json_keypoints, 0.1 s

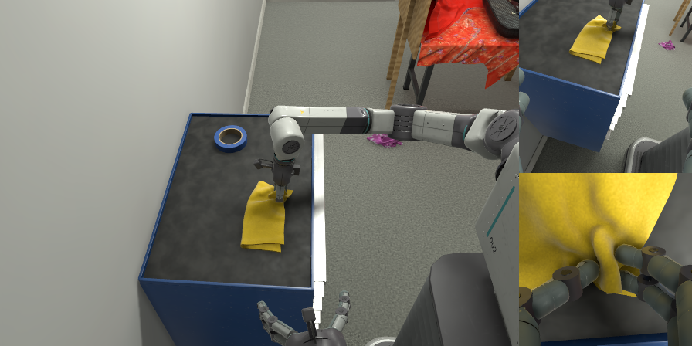R 541 -358 981, 10 -1 -99, -5 -100 1, 11, tips 0 -14 140, 12 16 143, -12 14 143. L 468 96 1227, 18 -85 -50, -97 -23 6, 126, tips 0 75 145, 12 -74 147, -12 -74 147. Camera 481 412 1935, 10 -66 -74, -99 -9 -5
{"right": {"points": [529.1, -356.7, 1100.3, 541.9, -342.7, 980.8, 540.5, -373.9, 981.1], "thumb": [0.0, -13.6, 139.9], "index": [11.5, 15.9, 143.1], "middle": [-11.5, 13.5, 142.5]}, "left": {"points": [446.9, 197.5, 1286.7, 397.1, 78.5, 1231.3, 538.8, 112.7, 1222.7], "thumb": [0.0, 75.2, 145.4], "index": [11.5, -74.0, 146.6], "middle": [-11.5, -74.0, 146.6]}}

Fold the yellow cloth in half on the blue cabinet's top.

{"right": {"points": [526.9, -360.9, 1100.6, 540.7, -352.3, 981.3, 538.0, -372.1, 981.2], "thumb": [0.0, -0.6, 135.9], "index": [11.5, 3.9, 140.1], "middle": [-11.5, 1.5, 139.5]}, "left": {"points": [447.1, 197.4, 1286.8, 397.2, 78.3, 1231.4, 539.0, 112.5, 1222.9]}}
